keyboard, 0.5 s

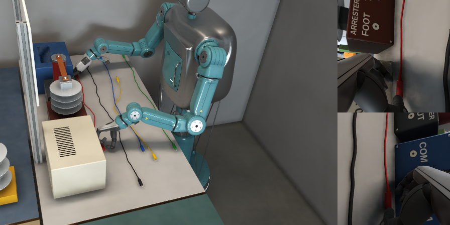R -379 1148 1758, -46 85 26, -49 0 -87, 20, tips 17 23 106, 17 71 108, 6 44 74. L -152 1146 1190, -14 85 -51, 96 0 -27, 19, tips 17 -23 106, 17 -71 108, 6 -43 74. Base. Camera 1158, 8 61 79, 99 -13 0

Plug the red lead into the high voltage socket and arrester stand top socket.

R> d9 f8 w4 e14 L> d12 f9 w4 q17
